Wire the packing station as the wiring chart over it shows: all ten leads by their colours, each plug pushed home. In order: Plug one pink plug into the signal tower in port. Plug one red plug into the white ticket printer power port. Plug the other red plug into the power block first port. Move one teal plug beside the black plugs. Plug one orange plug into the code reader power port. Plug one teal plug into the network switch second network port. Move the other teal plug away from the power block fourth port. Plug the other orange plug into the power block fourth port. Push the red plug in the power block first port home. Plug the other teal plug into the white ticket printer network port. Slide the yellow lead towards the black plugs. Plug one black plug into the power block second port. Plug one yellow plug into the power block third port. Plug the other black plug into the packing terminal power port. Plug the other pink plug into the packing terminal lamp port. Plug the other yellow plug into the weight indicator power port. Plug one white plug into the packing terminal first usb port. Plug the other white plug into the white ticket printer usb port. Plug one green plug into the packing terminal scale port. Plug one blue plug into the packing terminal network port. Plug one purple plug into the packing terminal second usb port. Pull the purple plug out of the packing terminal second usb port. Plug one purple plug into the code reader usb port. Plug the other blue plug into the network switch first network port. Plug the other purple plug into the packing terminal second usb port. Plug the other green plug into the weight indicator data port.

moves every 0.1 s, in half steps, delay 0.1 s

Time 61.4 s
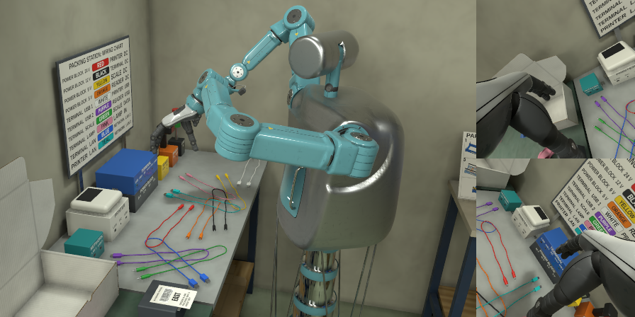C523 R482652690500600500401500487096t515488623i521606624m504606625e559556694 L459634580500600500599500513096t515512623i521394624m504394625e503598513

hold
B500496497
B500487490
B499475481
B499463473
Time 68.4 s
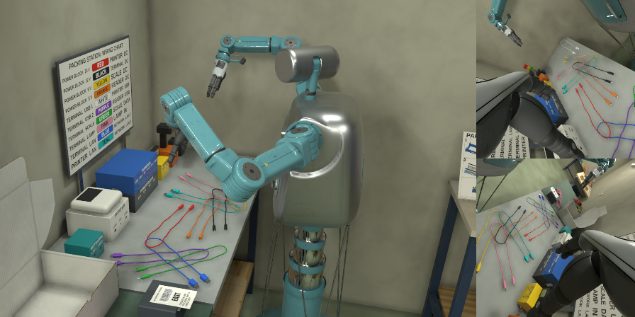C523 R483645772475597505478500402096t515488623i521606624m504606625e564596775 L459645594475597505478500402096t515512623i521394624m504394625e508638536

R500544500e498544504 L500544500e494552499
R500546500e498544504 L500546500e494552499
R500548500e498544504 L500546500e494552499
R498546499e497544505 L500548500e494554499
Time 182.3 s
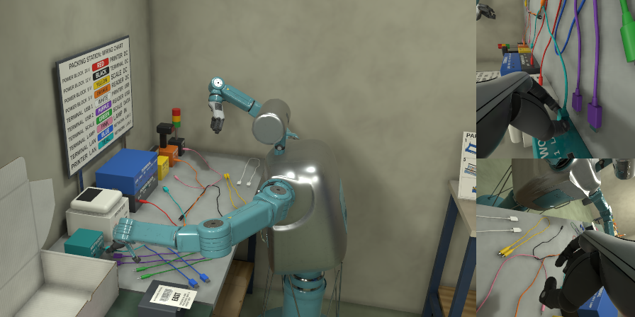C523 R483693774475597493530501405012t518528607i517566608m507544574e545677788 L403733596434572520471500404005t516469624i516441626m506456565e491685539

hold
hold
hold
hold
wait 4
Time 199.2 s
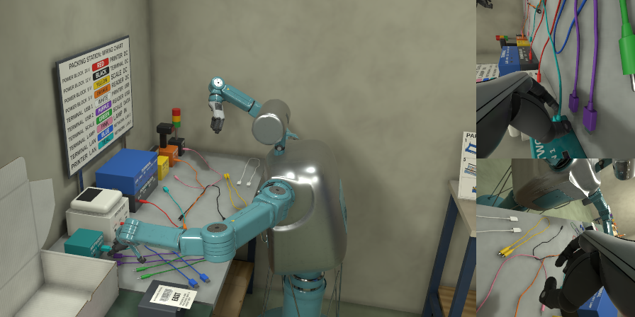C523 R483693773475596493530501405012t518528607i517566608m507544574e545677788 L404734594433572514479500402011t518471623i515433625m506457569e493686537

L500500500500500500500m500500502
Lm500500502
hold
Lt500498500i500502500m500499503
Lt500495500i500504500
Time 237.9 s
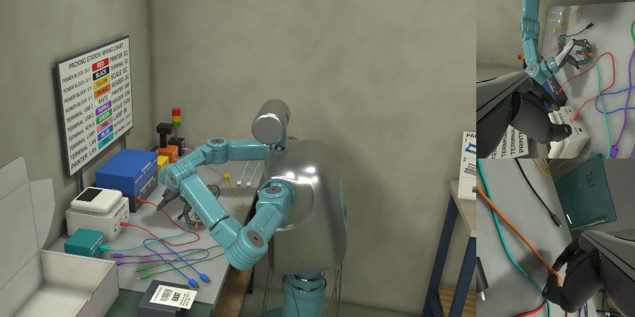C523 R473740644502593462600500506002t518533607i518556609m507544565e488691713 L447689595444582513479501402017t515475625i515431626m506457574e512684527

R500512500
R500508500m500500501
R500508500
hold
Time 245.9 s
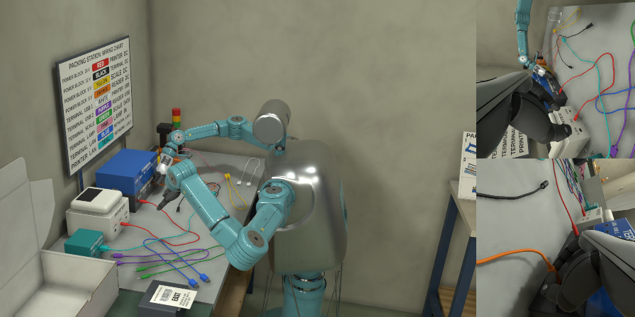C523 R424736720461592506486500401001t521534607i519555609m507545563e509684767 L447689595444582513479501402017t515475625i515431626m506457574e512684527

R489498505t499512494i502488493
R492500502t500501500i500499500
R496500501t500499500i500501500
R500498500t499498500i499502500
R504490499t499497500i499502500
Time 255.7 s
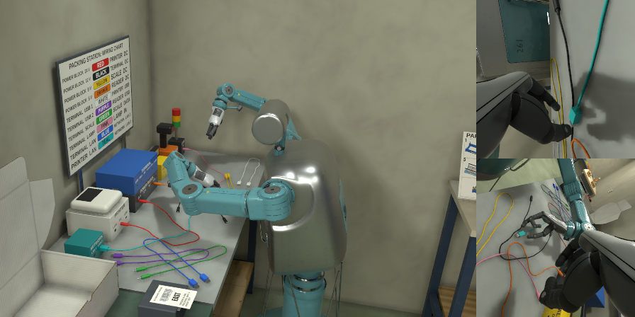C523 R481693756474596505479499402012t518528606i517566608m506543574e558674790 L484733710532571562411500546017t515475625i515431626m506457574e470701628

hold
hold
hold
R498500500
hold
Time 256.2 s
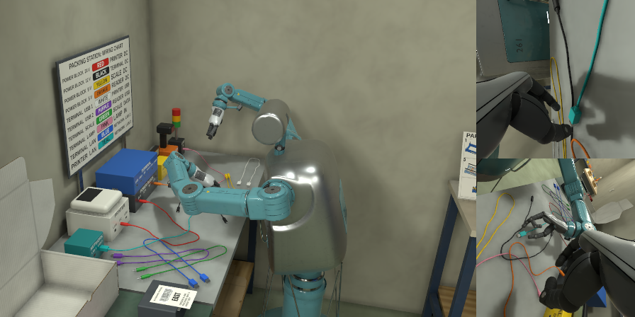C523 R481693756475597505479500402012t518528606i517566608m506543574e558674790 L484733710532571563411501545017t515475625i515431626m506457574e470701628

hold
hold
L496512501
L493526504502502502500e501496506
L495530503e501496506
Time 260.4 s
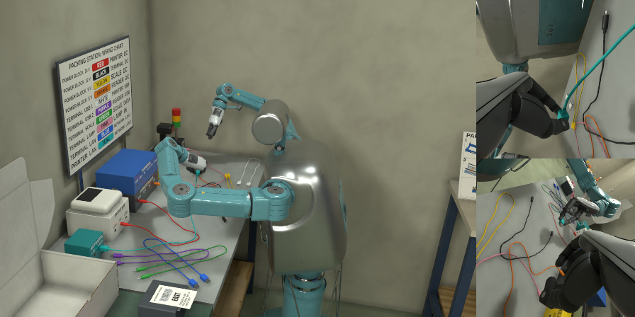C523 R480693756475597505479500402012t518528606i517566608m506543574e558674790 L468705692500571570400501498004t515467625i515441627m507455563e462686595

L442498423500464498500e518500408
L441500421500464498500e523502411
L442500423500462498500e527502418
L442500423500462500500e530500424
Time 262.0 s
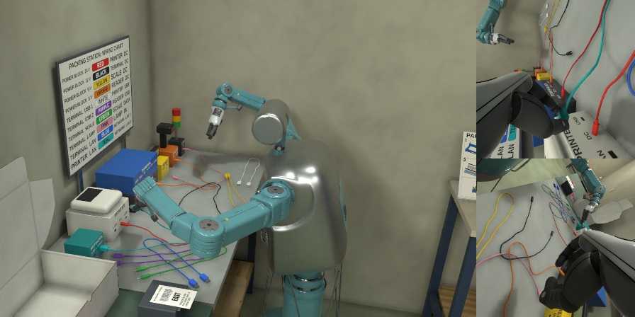C523 R481693756475597505479500402012t518528606i517566608m506543574e558674790 L419715630438571532457503410004t515467625i515441627m507455563e486688543

L467572472502472500500e507512494
L474556483500482500500
L482534492498490502500
L491518498
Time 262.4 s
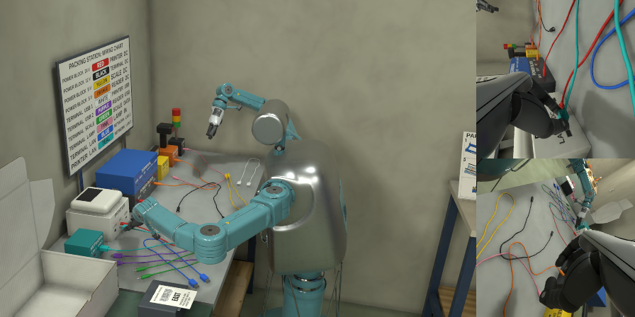C523 R480693756475597505479500402012t518528606i517566608m506543574e558674790 L412729623433571520476504403004t515467625i515441627m507455563e488691541

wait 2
L500500500
hold
L494502501
L488504503
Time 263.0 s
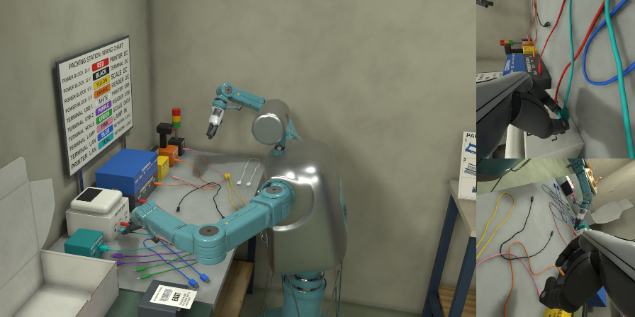C523 R480693756475597505479500402012t518528606i517566608m506543574e558674790 L411732623432571518478503403004t515467625i515441627m507455563e487692542

L489504505
L493502504
L494500501
L494500501
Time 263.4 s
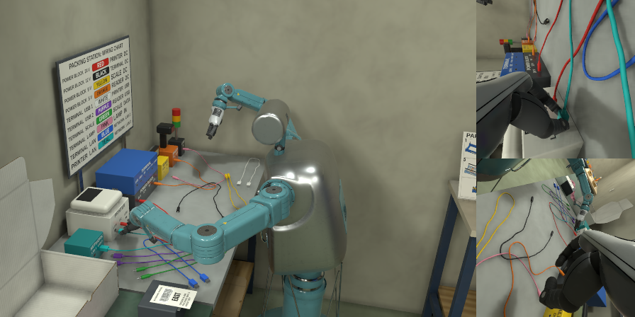C523 R480693756475597505479500402012t518528606i517566608m506543574e558674790 L409733623432571518478503403004t515467625i515441627m507455563e486692543

L494500501
L494500499502500500500
hold
L496500501
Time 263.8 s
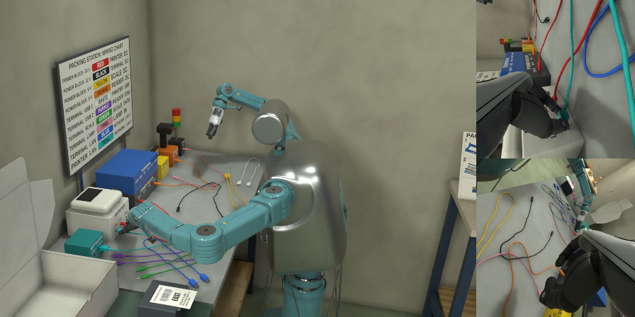C523 R481693756475597505479500402012t518528606i517566608m506543574e558674790 L408732624432571518477504403004t515467625i515441627m507455563e485692544

hold
hold
L498500500500502500500t502479493i504523491m500500501
L493502497500508500500t504467486i507535483
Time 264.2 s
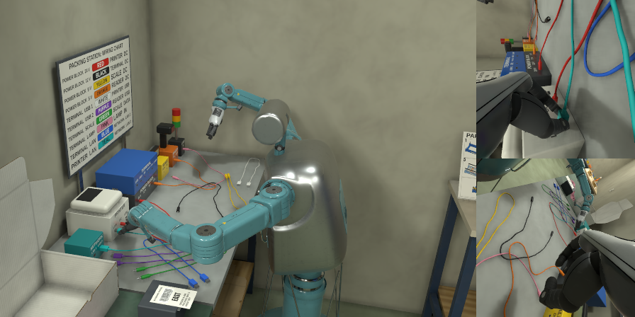C523 R481693756475597505479500402012t518528606i517566608m506543574e558674790 L408732624432571519477504403004t515467625i515441627m507455563e485693544

L489502498500512500500t505458478i509543474
L487502499500510500500i507543473
L486502501500508500500
L486502501498506500500m500500499
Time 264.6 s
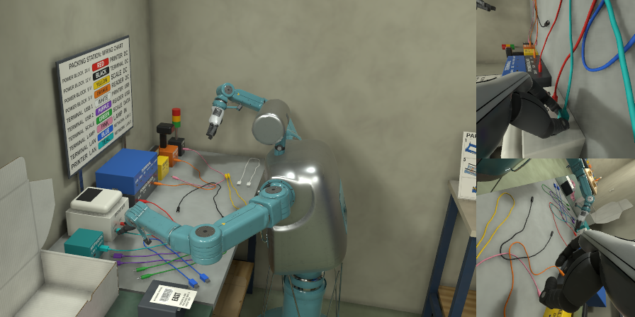C523 R481693756475597505479500402012t518528606i517566608m506543574e558674790 L407732623433571523471504404003t515466625i516442627m507455563e484694545

L484500502498504502500
L480500502500504502500
L478502503500504502500
L476502503500504502500
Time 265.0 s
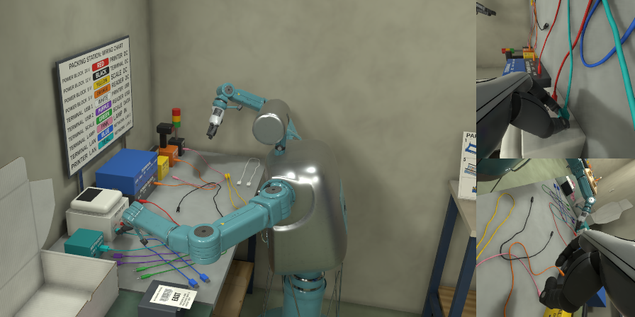C523 R481693756475597505479500402012t518528606i517566608m506543574e558674790 L406732623435571525467504406003t517466625i516442627m507455563e483695546

L478502503500504500500
hold
hold
hold
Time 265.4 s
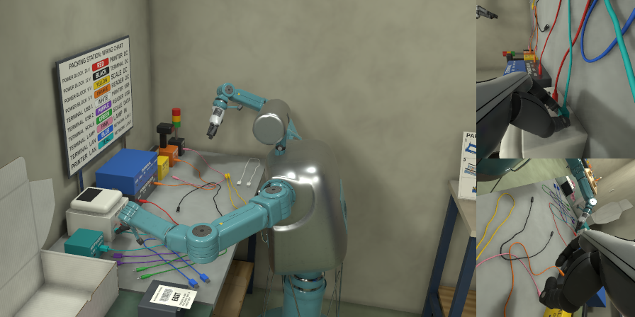C523 R481693756475597506479500402012t518528606i517566608m506543574e558674790 L404732624436572528464504407002t519464624i516440627m507455563e481695548

L486504501t501471487i506534484
L492504500t500491497i501511497
L496504499t500501500i500499500
L498502498t500501500i500499500
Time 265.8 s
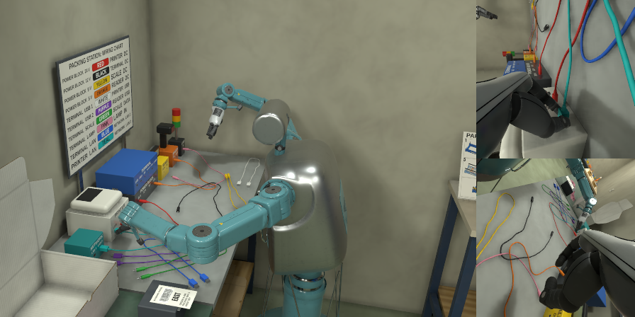C523 R481693756475597505479500402012t518528606i517566608m506543574e558674790 L404732624435571527465504407004t519465624i516438627m507455563e482695548

L502492500t500502500i500499500
L506476499t500502500i500499500
L510454498t499506500i500495499m500500502
L514446499t498509500i500493498m500501505
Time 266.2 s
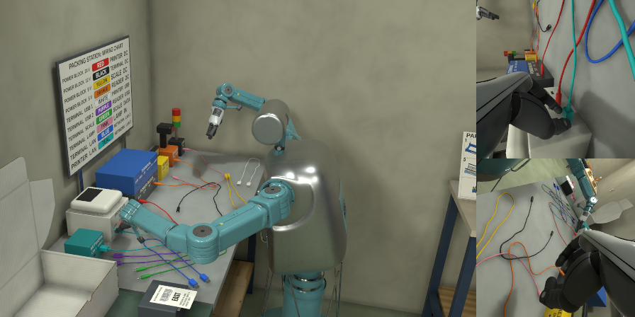C523 R480693756475597505479500402012t518528606i517566608m506543574e558674790 L405729623435571527465504406007t519468624i516437627m507455563e482694547

L521462510498504498500t497505500i499495498m500503506
L530486524497510495500i499498499m500501506
L546500543496518491500i499501500m500500506
L563500560495522489500i500501500m500498504e485488516
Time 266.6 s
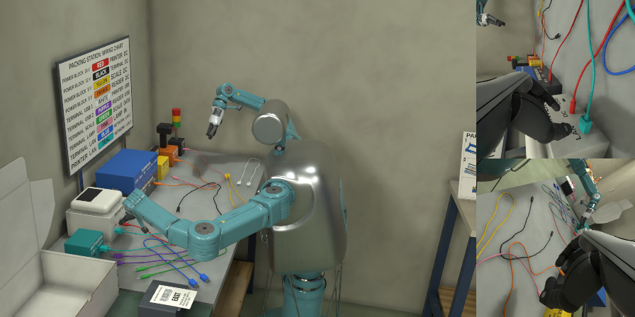C523 R480693756475597505479500402012t518528606i517566608m506543574e558674790 L411723626438573529461503408015t516474624i515431625m507457570e483691546

L573500570493526487500m500500502
L578502575491528486500m499500502
L579504577489528486500
L579502577489530486500e467488544
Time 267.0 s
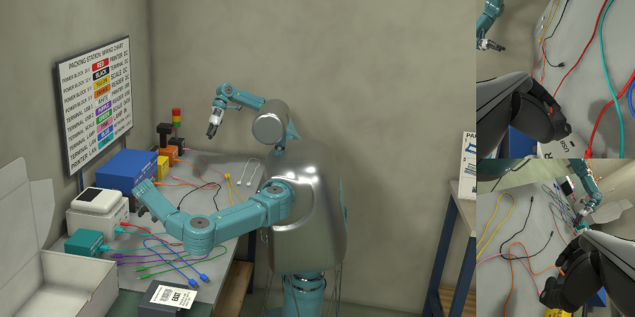C523 R480693756475597506479500402012t518528606i517566608m506543574e558674790 L427723642451580535444502417014t516474624i515432625m506457573e479690550

L579500577489530486500e466486549
L579500577489528488500e466488557
L579502579487528489500e466490561
L581500578487528489500e465488573
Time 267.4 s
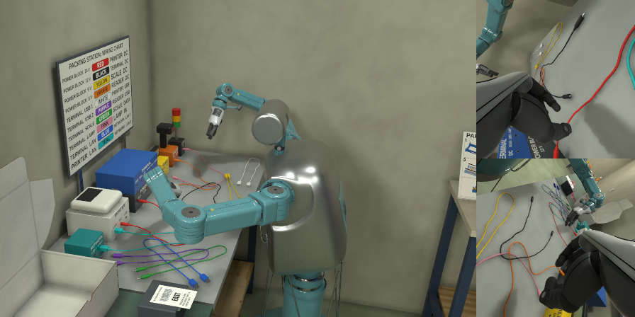C523 R480693756475597506479500402012t518528606i517566608m506543574e558674790 L446723660468588536426501432014t516474624i515432626m506457574e470686564

L579502579488528490500e467488581
L579502579486528491500e471488589
L579502579486528491500e474488596
R500500500 L579500579486528493500e481488600
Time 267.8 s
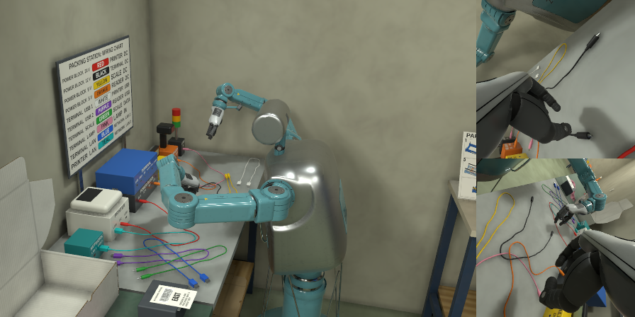C523 R481693756475597506479500402012t518528606i517566608m506543574e558674790 L462724674480592532415500447014t516474624i515432626m506457574e465685578

L579502579486528493500e489488607
L581502578484528493500e497490613
L581502580485528495500e506490620
L581502580485528495500e517492621
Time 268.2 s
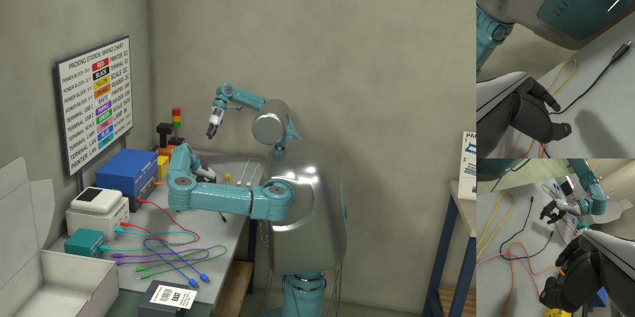C523 R480693756475597506479500402012t518528606i517566608m506543574e558674790 L481725693492597523405500468014t516474624i515432626m506457574e463681607

L581502578485528497500e528494627
L579508577485526497500e540498622
L569520569485524499500e547506610
L558532557487522499500e548514594
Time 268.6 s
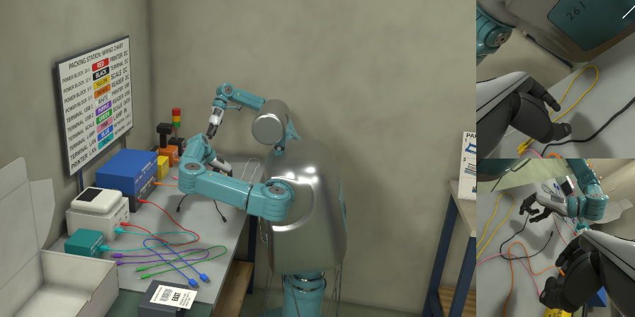C523 R480693756475597506479500402012t518528606i517566608m506543574e558674790 L496726707497599514401499485014t516474624i515432626m506457574e468681627

L537536537492516500500
L518532518496508501500
L506520507
L502508502500502500500
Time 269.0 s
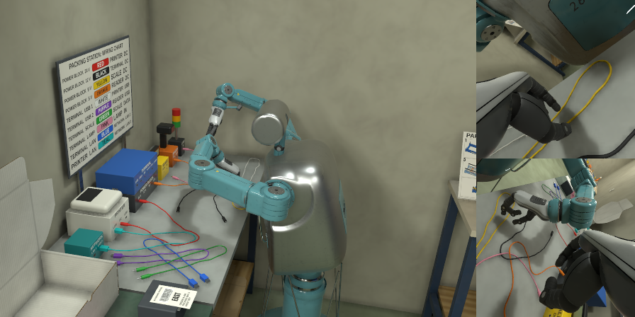C523 R481693756475597506479500402012t518528606i517566608m506543574e557674790 L503733714498600509400499495014t516474624i515432626m506457574e476684642

hold
hold
L500510498t500497500i500503500
L502520498502500498500i500504499
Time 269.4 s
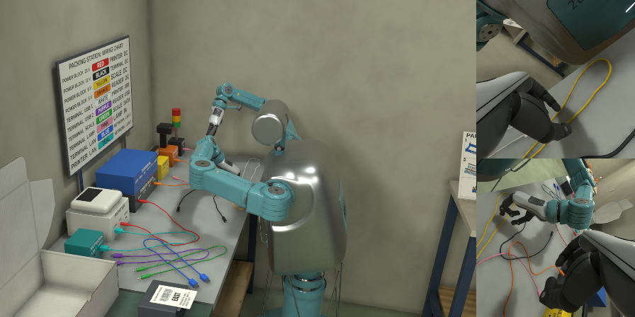C523 R481693756475597505479500402012t518528606i517566608m506543574e558674790 L503733714499600509400499496014t516474624i515432626m506457574e476685642

L502524500t500492498i501508498m500500498
L500520500t499499500i500502500m500500501
L500514500t500495499i500504499m500500499
L500508500t499502501i499498501m500500501
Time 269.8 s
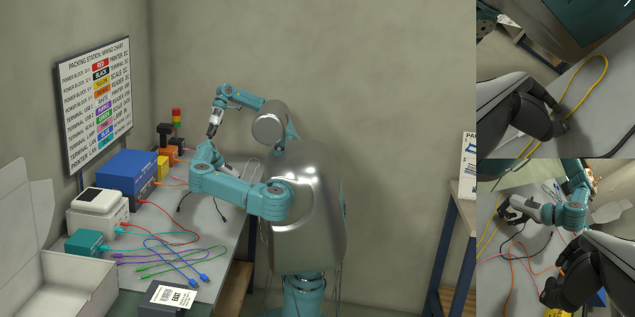C523 R481693756475597505479500402012t518528606i517566608m506543574e558674790 L504738713500600509400500496007t515469624i516437625m506457573e476688642

L500504500
hold
Lt500502500
Lt500502500i500499500
L498502500t500497500i500502500
Lt500495500i500504500
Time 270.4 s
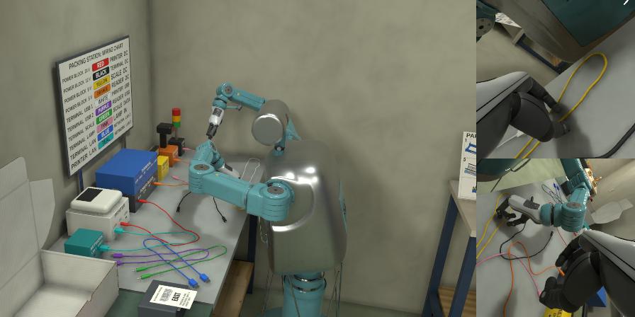C523 R481693756475597505479500402012t518528606i517566608m506543574e558674790 L504739713500600509400500496009t515470624i515436625m506457574e476688642

L500502500
Lt500495500i500505500
Lt500496500i501505500
Lt500496500i501506500
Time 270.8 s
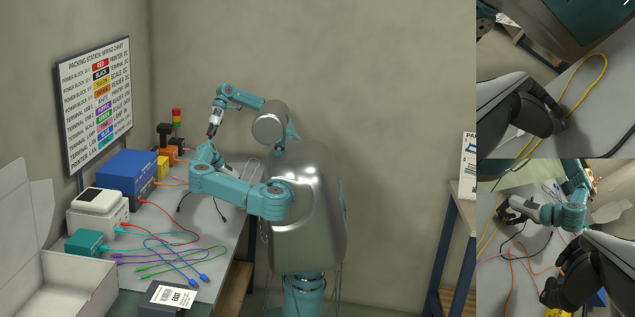C523 R481693756475597505479500402012t518528606i517566608m506543574e558674790 L504738713500600509400500496001t515464624i515440626m506457574e476688642

Lt500496500i501507500
Lt500496500i501507500
Lt500496500i501506499
Lt500498499i501506498
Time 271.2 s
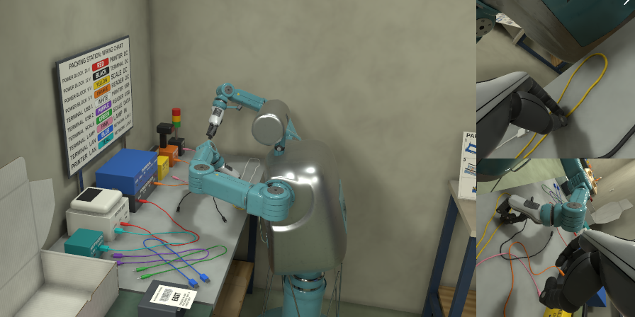C523 R481693756475597505479500402012t518528606i517566608m506543574e558674790 L504738713500600509400500496000t515460624i516446626m506457574e476688642

Lt501493498i502510497m500500499
Lt501486496i502514495m500500497
Lt501484495i502514494
Lm500500497
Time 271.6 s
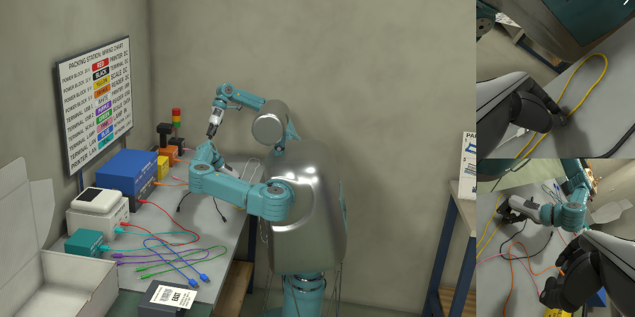C523 R481693756475597505479500402012t518528606i517566608m506543574e558674790 L504739713500600509400500496000t515459625i517450625m506457572e476688642

Lm500500497
Lm500500497
Lm500500497
Lm500500497
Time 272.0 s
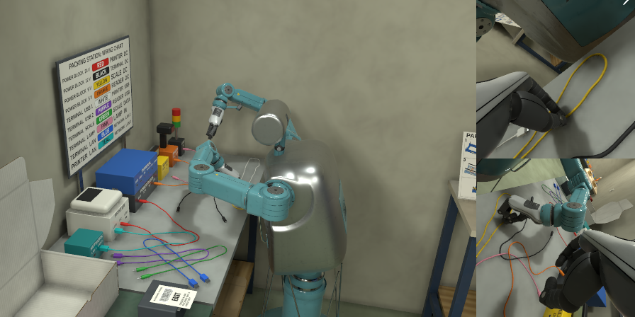C523 R481693756475597505479500402012t518528606i517566608m506543574e558674790 L503739713500600509400500496000t515459625i517450625m506457568e476688642

Lm501500497
L500502500m501500497
L499500494
L497502486m500499498
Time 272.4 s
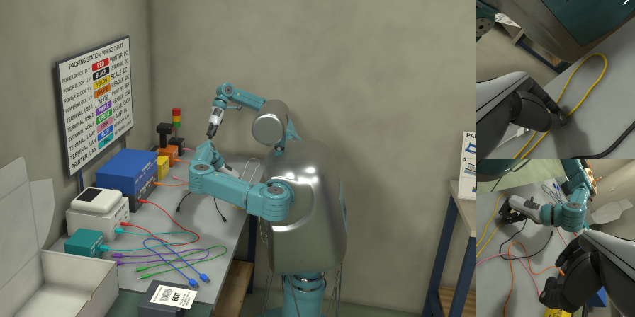C523 R481693756475597505479500402012t518528606i517566608m506543574e558674790 L503739713500600509400500496000t514459625i517450625m507457564e475688641

L494502473
L491502461m500499499
L490504455
L490504453
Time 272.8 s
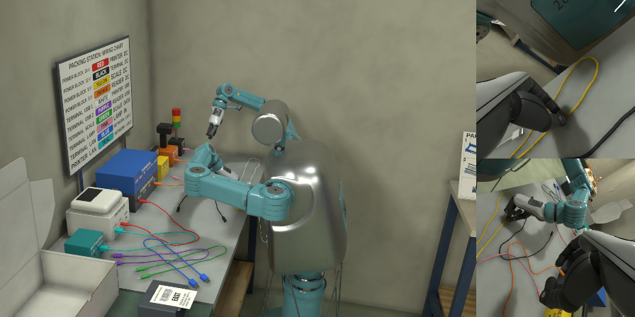C523 R481693756475597505479500402012t518528606i517566608m506543574e558674790 L502739707499600510400500495000t513458625i517449625m507456563e472688636

L489504451
L487506450
L487506450
L487506450
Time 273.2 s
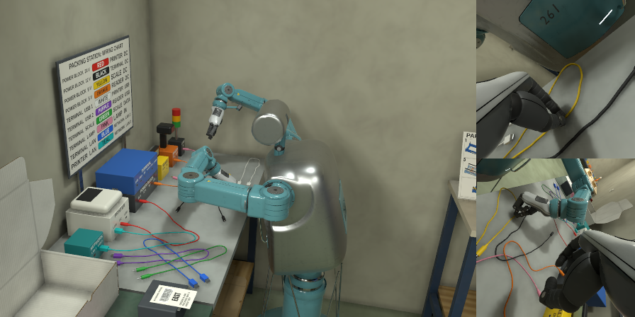C523 R481693756475597505479500402012t518528606i517566608m506543574e558674790 L500739697499600510400500495000t513458624i517449625m507455563e468689626

L489508451
L490508455
L492506465
L492506475
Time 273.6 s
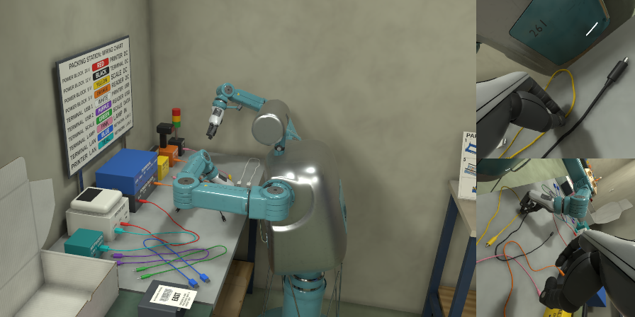C523 R481693756475597505479500402012t518528606i517566608m506543574e558674790 L497739687500599510400500495000t513458624i517450625m507455563e464690615

hold
L499506494
hold
hold
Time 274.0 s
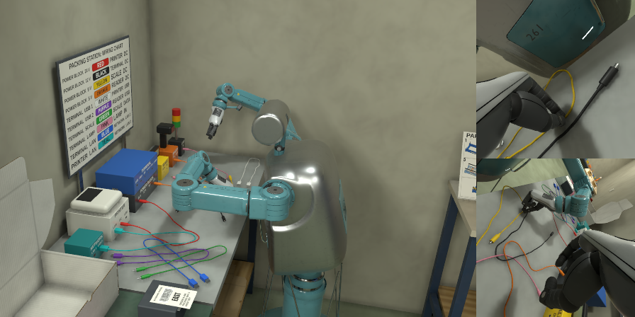C523 R481693756475597505479500402012t518528606i517566608m506543574e558674790 L497739686500600510400500496000t513458624i517450625m507455563e464690614

hold
hold
hold
hold
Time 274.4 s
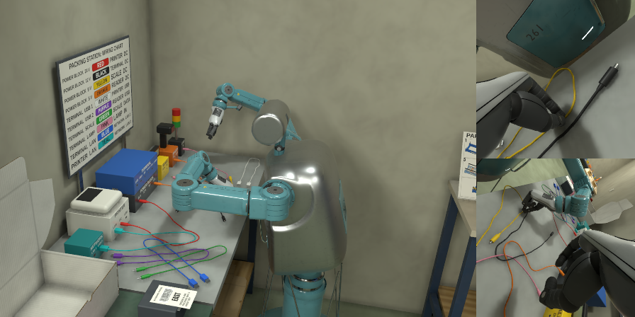C523 R481693756475597505479500402012t518528606i517566608m506543574e558674790 L497739686500600510400500496000t513458624i517450625m507455563e464690614

hold
hold
L500500500500500500500
hold
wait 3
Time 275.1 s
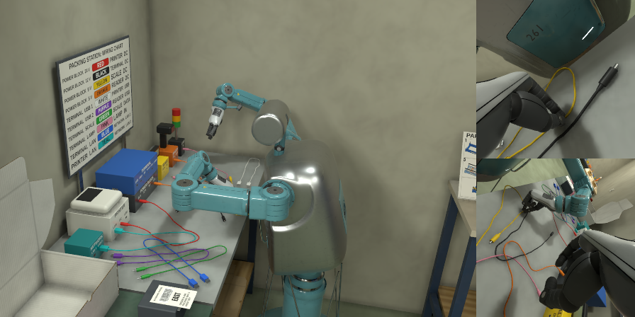C523 R480693756475597505479500402012t518528606i517566608m506543574e557674790 L497739686500600510400500496000t513458624i517450625m507455563e464690614

Lt503492497i501509497m500500502
Lt502504499i499496500m499501506
Lt502513500i498483501m499499508
Lt502513500i498483500m499499507
Li499482498m500500506
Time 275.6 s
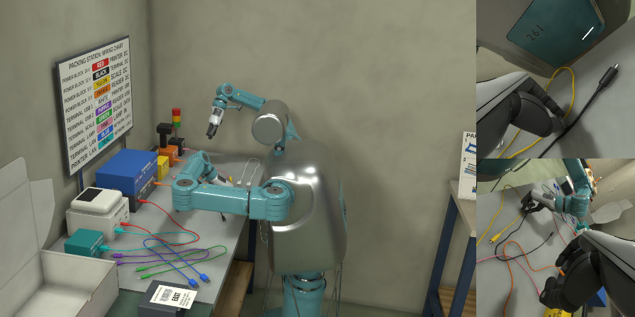C523 R481693756475597505479500402012t518528606i517566608m506543574e558674790 L497738686500600510400500496005t515468624i516440626m506455571e464690614

Li499487498
Li499495499m500501501
Lt500503500i500502501m500501501
Li500505501
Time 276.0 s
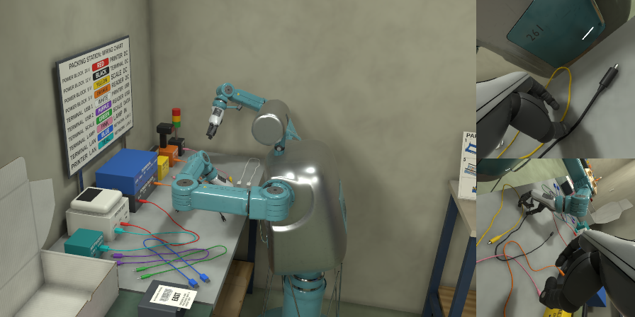C523 R481693756475597505479500402012t518528606i517566608m506543574e558674790 L497739686500600510400500496014t515471624i515429624m506456574e464690614

hold
L500492500
L500478500498498500500t500502501
L500452500t500500501
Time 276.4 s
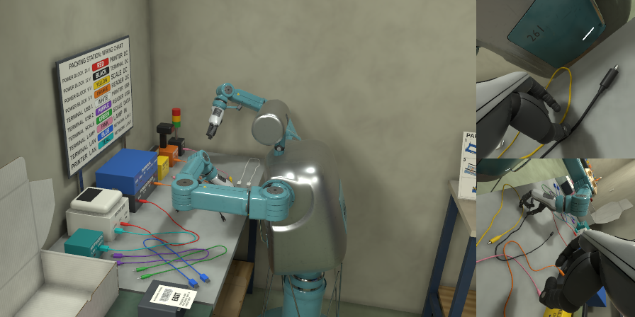C523 R480693756475597505479500402012t518528606i517566608m506543574e557674790 L497737686499600509400500495014t515474624i515433625m506457575e464689614

L500432500t500499500
L494438499e502464500
L487456499500498500500
L478464495500490500500
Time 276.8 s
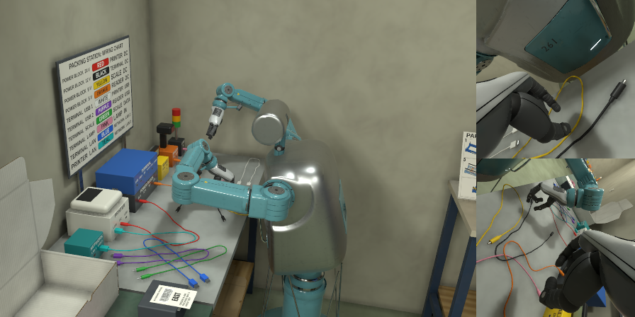C523 R481693756475597505479500402012t518528606i517566608m506543574e558674790 L496725686499600509400499494013t515473624i515433625m506457575e464684614

L469464489500480500500
L463468482500470500500
L462476476500464498500
L461480472498460498500e497482439
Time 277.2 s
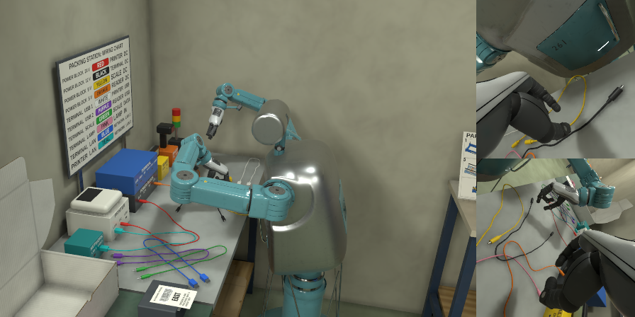C523 R481693756475597505479500402012t518528606i517566608m506543574e558674790 L490718683498600509402500478013t515473624i515433625m506457575e463680609

L461480472498460500500e499478441
L461480472498460500500e501482442
L461482472500462500500e504486444
L461482472500462500500e507486447
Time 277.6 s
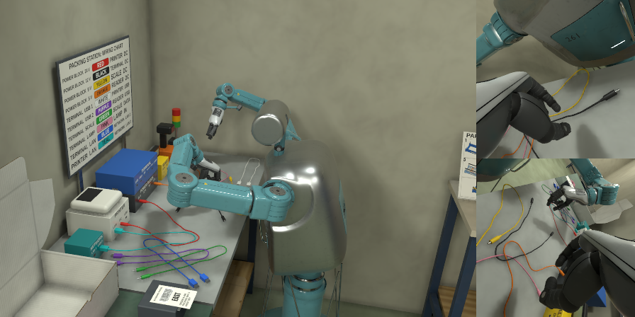C523 R480693756475597505479500402012t518528606i517566608m506543574e557675790 L481714677496600507413499450013t515473624i515433625m506457575e463676596

L461480472500460500500e509484449
L461482474500462500500e511484448
L464484475500464500500
L473486479498472500500
